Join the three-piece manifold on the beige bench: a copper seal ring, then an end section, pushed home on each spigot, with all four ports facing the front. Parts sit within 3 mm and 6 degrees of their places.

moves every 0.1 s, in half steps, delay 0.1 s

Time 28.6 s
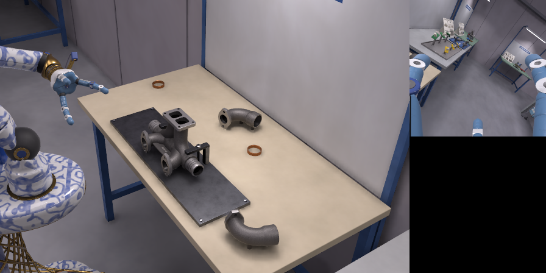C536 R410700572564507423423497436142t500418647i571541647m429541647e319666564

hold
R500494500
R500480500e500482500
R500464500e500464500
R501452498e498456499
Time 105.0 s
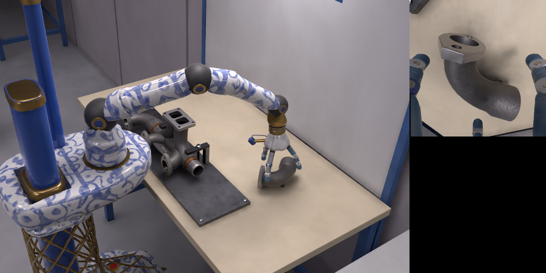C536 R572793603509599488552506585142t500418647i571541647m429541647e499694590

R502532497
R501516498
R500506500
hold
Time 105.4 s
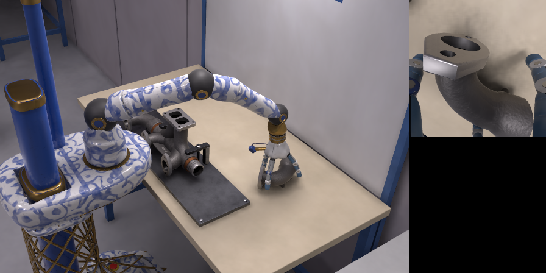C536 R573799602509599488552506585142t500418647i571541647m429541647e500697590

hold
Rt500502499i500500498m500500498
Rt500499498i493496502m501499499
Rt500500499i484491505m502499500
Rt500503500i484491505m505497501
Ri484491504m506497501
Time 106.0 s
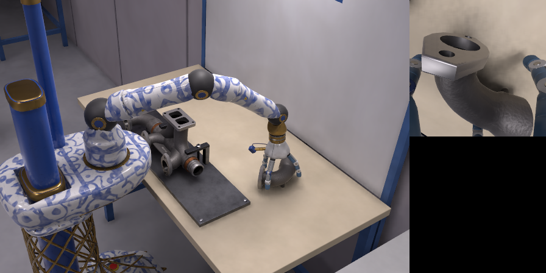C536 R573799603509599488552506585142t500418645i566538648m431540646e500696590

Rt500504501i484491503m505497501
Rt500505501i484491502m505497501
Rt500505500i484491500m505497500
Rt500505500i484491499m505497500
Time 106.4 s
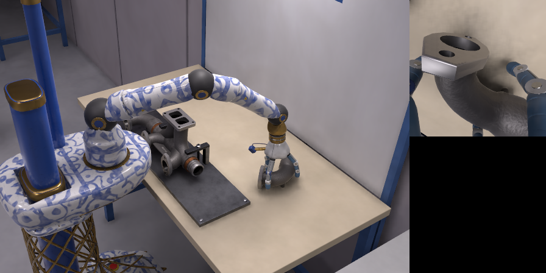C536 R573799603509599488552506585117t500424647i544525653m437536648e500696590

Rt500506500i484491498m504497499
Rt500508500i486492498m505497499
Ri487493498m505497499
Rt500505500i486492495m501500499
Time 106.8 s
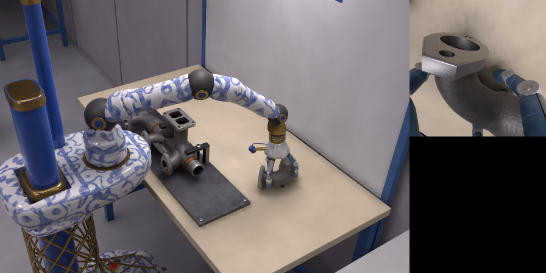C536 R573799603509599488552506585093t500432646i526515651m443532647e500696590

Rt500503500i486491496m499501500
Ri488493496
Ri493496499
Rt500505500i499499499m501499500
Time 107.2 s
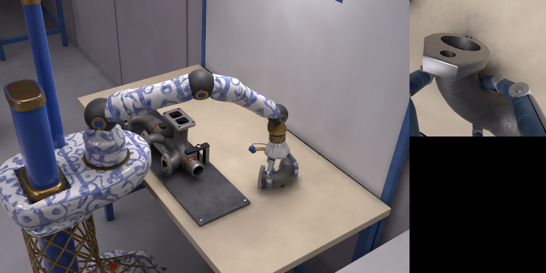C536 R573799602509599488552506585081t500434646i512507647m443533646e500696590

Rt500519500i488493493m515492501
Rt500529499i478487484m528484499
Rt500536496i470483476m537479495
Ri470482475m536480495
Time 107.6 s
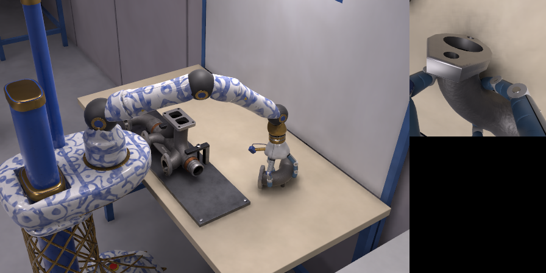C536 R573799602509599488552506586075t500440646i511507647m446531647e500696590

Rt500530497i470481475m536481495
Ri471480475m537482495
Ri471480476m537483495
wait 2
R502482501i472480476m538484495
R499466502
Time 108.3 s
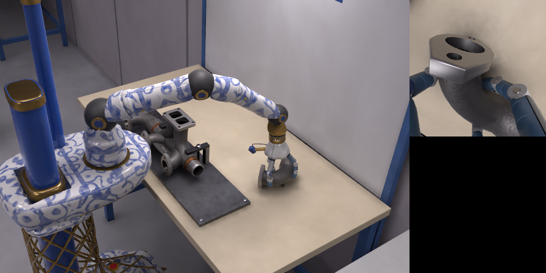C536 R573799602509599488552506585073t500442646i512509647m447531647e500696590

R494454499501498498500
R483452493501492498500
R459450479500484500500m533482495
R435462469501476503500
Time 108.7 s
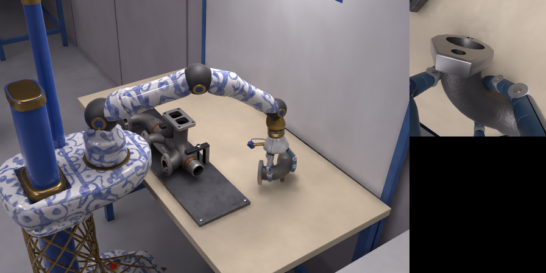C536 R569791601510599489547505588073t500443646i514509648m450533647e496687587

R416472461502470504500
R411480458504468505500
R412484456502468504500
R410488455502466504500
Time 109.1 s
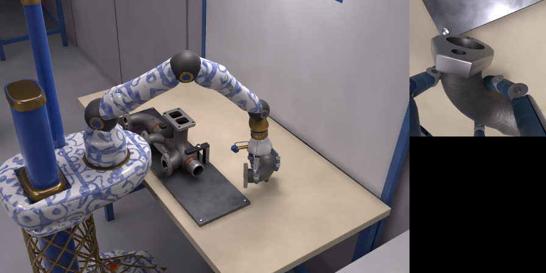C536 R551788593511599493525504597072t500443646i514509648m450533647e486673578

R408490456504466505500
R409490457503468506500i468479473m533483495e453464450
R409490457501468505500
R409494457502468504500
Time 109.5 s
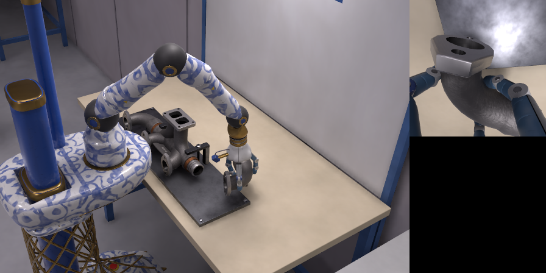C536 R531788584509600497501503600072t500444646i514509649m451533647e475664568

R409496457504468505500
R413500459503468506500
R424504468501472505500
R436510479502476504500t501526497i467480473m532484495
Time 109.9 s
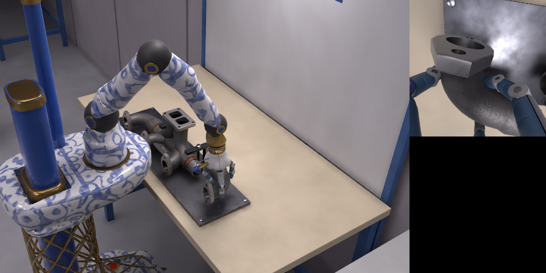C536 R513789576507600501478500598072t500444646i515509649m451533647e466659561

R457516494501484503500
R477516503
R492508507499498502500
R496498502
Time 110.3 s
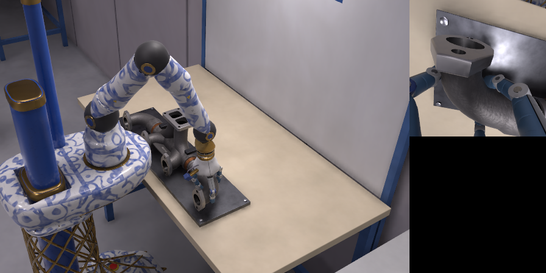C536 R507793576506600502471499596072t500444646i515509649m451533647e466659561

hold
Rt501526497i466481473m531484496
hold
R498494503t501526497m530485496
R496496507t501525497
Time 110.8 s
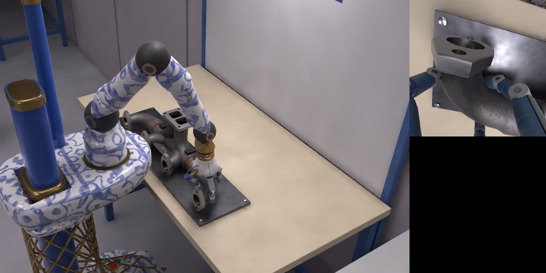C536 R507794576505600502470499596072t500444646i514510649m451533647e467660561

R495498509t501525497
R495498509t501525497
R495496509502502501500t501525497m530485496
R495496509t501525497i466481472
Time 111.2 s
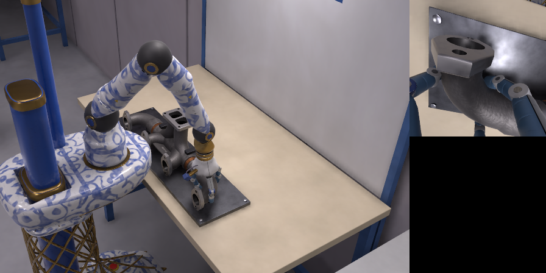C536 R506795578505600503471499596072t500444646i514510649m451533647e468660562

R495494509t501525497
R492494509t501525497
R492494509t501525497m530486496
R492494509t501524497
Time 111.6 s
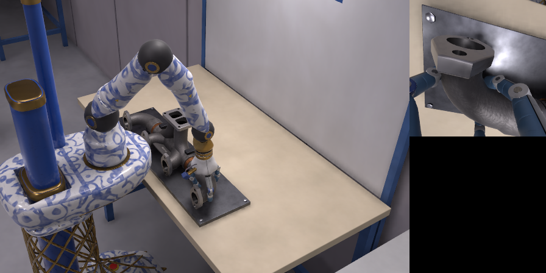C536 R505795580505600503471499596072t500444646i514510649m450533647e468660564

R494494510t501524497
R494494510t501524497
R492494509t501524498
R492494509t501524498
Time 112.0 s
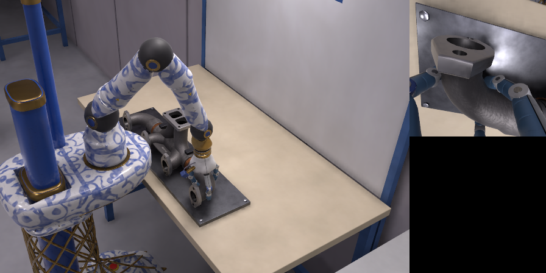C536 R504795582505600503471499596072t500444646i514510649m450534647e468659566

R492494509t501524498m531486496
R492494509t501524498
R492496509t501524498
R492496509t501524498
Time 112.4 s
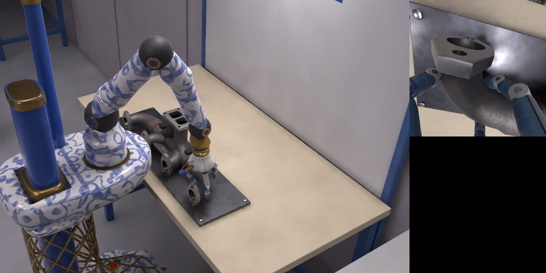C536 R502795583505600502471499596072t500444646i514510649m451534647e468659568

R493494512t501524498i465481472
R493494512t501524498
R492496509t501524498m531487496
R492496509t501523498
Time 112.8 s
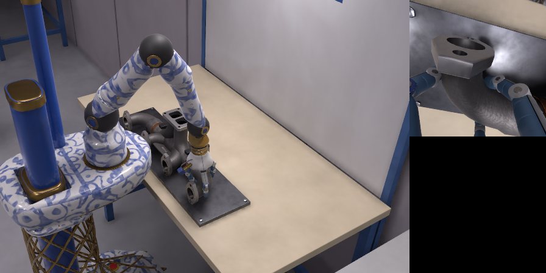C536 R501795586505600503471499596072t500444646i514510649m450534647e468658570

R492494509t501523498
R492496509t501523498
R492496509t501523498
R492494509t501523498
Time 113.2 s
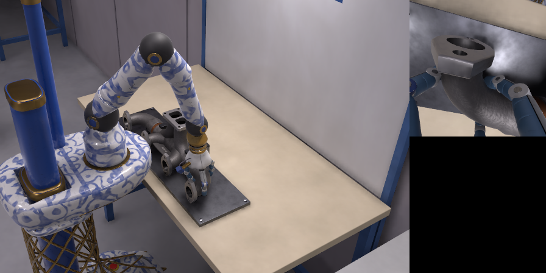C536 R500795587505600503471499596072t500444646i514510649m451534647e468658572

Rt501523498
Rt501524498
R497496505t501524498m532488496
Rt501524498i465482471
Rt501498500i482491488m502501501
Rt500493501i509505501m492505500
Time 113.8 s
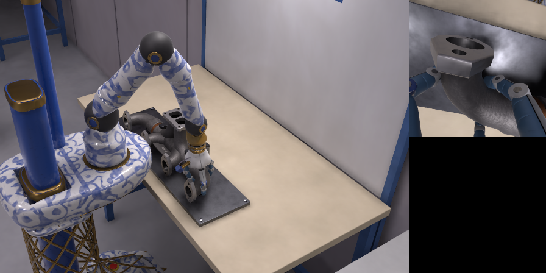C536 R500795588505600502471499596073t500443646i514509648m450533647e468657572

Rt500489500i510506502m488507498
Rt500489499i511509502m485510496
R498506499t500488498i512509502m490506497
Rt500493500i510506500m494502500
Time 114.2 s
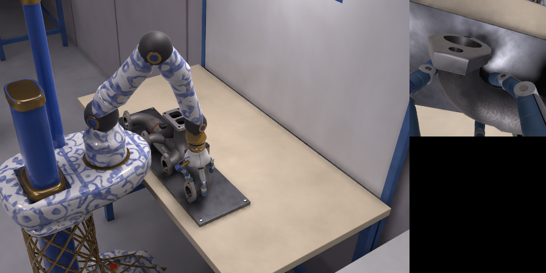C536 R499794588505600503471499596098t500431646i524515650m438541645e468657572

R500502500t500497501i509504499m496499501
Rt500498501i508503498m496499500
Rt500497500i509503498m495500499
Rt500496500i510504499m494501499
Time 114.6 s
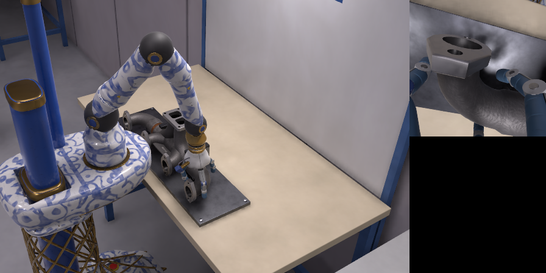C536 R499795588505600503471498596113t500425646i534521649m432541645e469658572

Rt500496500i510505499
Rt500496499i510506498m496502499
Rt500495499m496503499
R500496500t500505500i517510499m511494502
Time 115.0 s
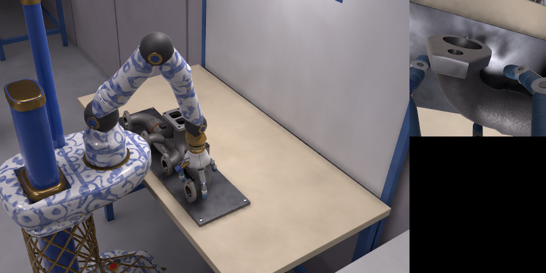C536 R499795588505600503471498596131t500419646i546527647m425543644e469658572

R498478499t500504501i520511500m509495503
R498456499t500499501i522512500m503498502
R498434499
R502420501501500498500
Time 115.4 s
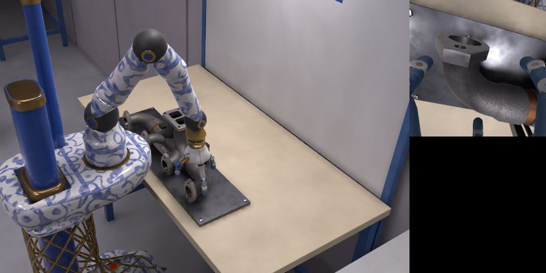C536 R499787588505600503471499596142t500419647i570540647m430541646e461653569

R515412502500500488500
R533410503500500479500
R548414505499500474500
R555422504499500474500
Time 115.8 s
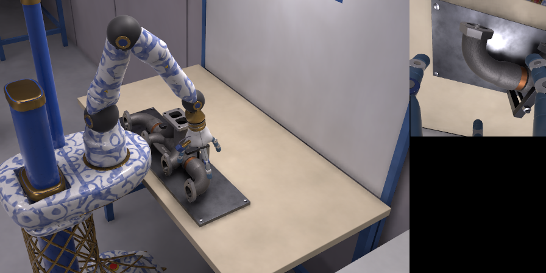C536 R505768588518598502472504596142t500418647i571541647m429541646e443645574

R555430504499500474500
R547440502500500477500
R532452500499502481500
R519466499501502487500
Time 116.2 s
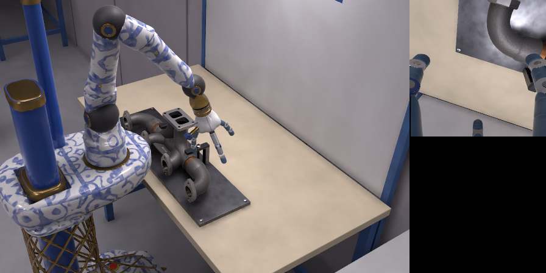C536 R515755589534594500474510596142t500418647i571541647m429541646e434642582

R509482501
hold
hold
hold
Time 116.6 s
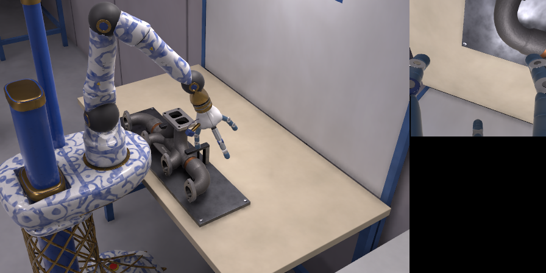C536 R517753589537593500474510596142t500418647i571541647m429541646e432641584

hold
hold
hold
hold
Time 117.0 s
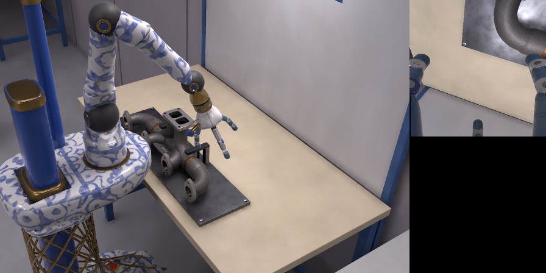C536 R517753589537593500474510596142t500418647i571541647m429541646e432641584

hold
hold
hold
hold
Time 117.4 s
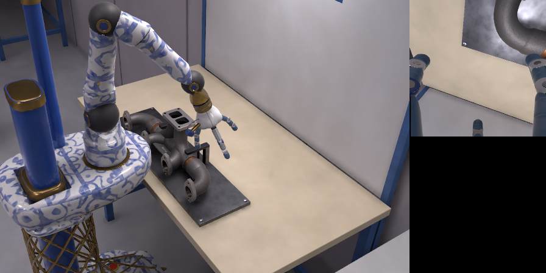C536 R517753589537593500474510596142t500418647i571541647m429541646e432641584

done
